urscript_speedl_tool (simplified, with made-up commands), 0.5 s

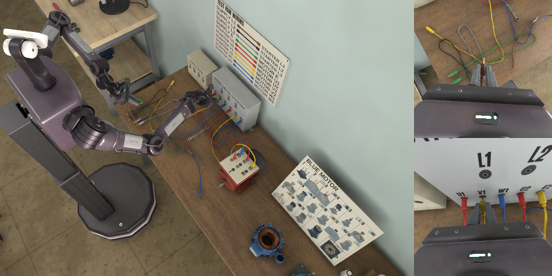R 45 1436 1038, 56 71 41, 59 0 -81, 11. L -379 1365 980, 56 83 3, 5 0 -100, 11. Base. Camera 1520, 0 87 49, 100 0 0

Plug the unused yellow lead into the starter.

right: speedl(in_tool([0.029, 0.001, 0.029, 0.00, 0.00, 0.00]), a=5)
right: rq_move(255)
left: speedl(in_tool([-0.001, 0.000, -0.001, 0.00, 0.00, 0.00]), a=5)
left: rq_move(254)
set_base([-0.001, 0.000, -0.002])
